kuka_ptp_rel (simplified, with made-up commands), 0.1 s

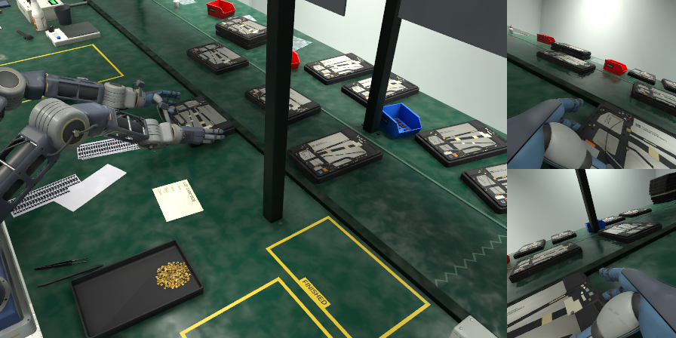R joints -20 59 6 72 49 -26 33, 944 139 35, 64 63 -45, 68 -73 -7, 81, tips 13 -4 104, 21 111 92, 3 117 96, -11 84 102. L joints 52 74 58 71 40 -4 -23, 943 333 35, 63 -63 -45, -68 -73 7, 81, tips 12 4 105, 21 -111 91, 4 -118 95, -10 -84 102. Torso joints 350. Camera 390 -988 849, 44 65 -62, 83 -56 0

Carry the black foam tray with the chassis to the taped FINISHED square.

R: PTP_REL {A1 -0.50, A2 -0.03, A3 -0.31, A4 -0.32, A5 1.03, A6 0.14, A7 -0.68}
L: PTP_REL {A1 -0.46, A2 -0.54, A3 -0.61, A4 0.14, A5 0.04, A6 -0.01, A7 -0.05}
